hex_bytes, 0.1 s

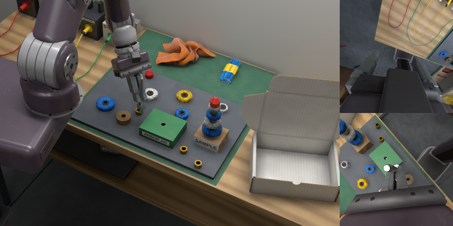R -57 1104 1154, 25 87 -43, -85 -1 -52, 9. L -538 913 1419, 0 100 0, 96 0 -29, 94. Base. Camera 1229, 2 71 70, 100 -3 0

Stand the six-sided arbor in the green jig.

88B781860800800800FFF800800800800800800000800800800
